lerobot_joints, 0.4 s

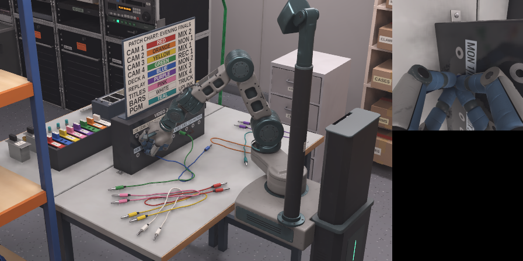R joints 28 -70 17 121 24 12 76, 625 119 943, 60 0 -80, 56 -72 42, 5, tips 0 -15 155, 9 0 153, 0 9 153, -15 0 155. Torso joints 581. Base. Camera -863 1605 2016, 58 -69 -43, -77 -64 0
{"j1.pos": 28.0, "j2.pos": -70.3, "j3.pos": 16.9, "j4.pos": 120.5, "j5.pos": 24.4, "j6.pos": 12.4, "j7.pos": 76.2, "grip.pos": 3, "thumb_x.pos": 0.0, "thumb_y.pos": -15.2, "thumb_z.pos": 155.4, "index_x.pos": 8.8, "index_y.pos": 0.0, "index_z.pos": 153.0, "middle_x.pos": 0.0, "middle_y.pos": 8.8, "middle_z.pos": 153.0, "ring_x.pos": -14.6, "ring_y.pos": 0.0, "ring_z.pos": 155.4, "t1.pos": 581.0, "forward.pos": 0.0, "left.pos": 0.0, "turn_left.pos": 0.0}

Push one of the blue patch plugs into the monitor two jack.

{"j1.pos": 27.9, "j2.pos": -72.7, "j3.pos": 10.8, "j4.pos": 122.9, "j5.pos": 26.5, "j6.pos": 15.8, "j7.pos": 76.3, "grip.pos": 16, "thumb_x.pos": 0.0, "thumb_y.pos": -23.0, "thumb_z.pos": 157.6, "index_x.pos": 22.9, "index_y.pos": 0.0, "index_z.pos": 157.1, "middle_x.pos": 0.0, "middle_y.pos": 21.7, "middle_z.pos": 157.7, "ring_x.pos": -23.4, "ring_y.pos": 0.0, "ring_z.pos": 157.6, "t1.pos": 581.1, "forward.pos": 0.1, "left.pos": 0.0, "turn_left.pos": 0.0}
